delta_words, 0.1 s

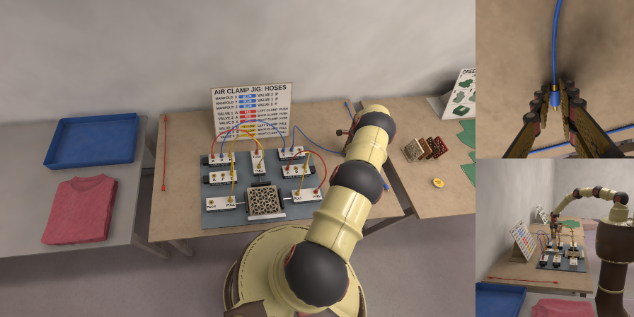R 608 1086 677, 14 99 -3, 21 0 98, 15. Base. Camera 1109, 0 86 51, 100 0 0

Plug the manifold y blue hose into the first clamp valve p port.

R up 3 near 1 tipaway 0 close 15 B500500500
